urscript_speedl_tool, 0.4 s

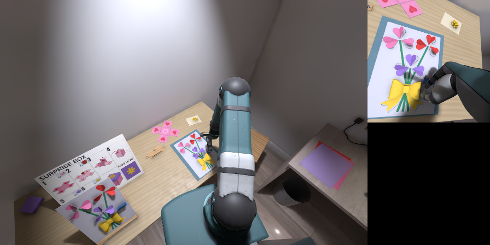R 171 898 494, 3 80 -60, -3 60 80, 3, tips 15 34 124, 16 60 126, 7 44 74. Base. Camera 962, 0 78 63, 100 0 0

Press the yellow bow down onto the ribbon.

speedl(in_tool([0.026, -0.020, 0.028, 0.02, -1.06, -1.42]), a=5)
rq_move(247)
set_thumb([0.000, 0.000, 0.000])
set_index([0.000, 0.000, 0.000])
set_middle([0.000, 0.000, 0.000])
set_base([0.000, 0.000, 0.000])
